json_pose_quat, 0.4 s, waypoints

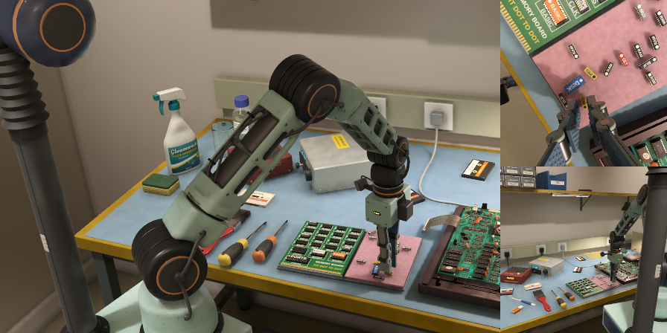R 544 -119 874, 0 1 -100, 100 1 0, 13. Base. Camera -585 -769 1815, 65 60 -46, 63 -77 -10
{"arm": {"position": [0.544, -0.119, 0.874], "rotation": [0.002, -0.702, -0.712, -0.003], "gripper": 0.013}, "base": [0.000, 0.000, 0.000]}

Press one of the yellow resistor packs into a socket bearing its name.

{"arm": {"position": [0.545, -0.120, 0.859]}}
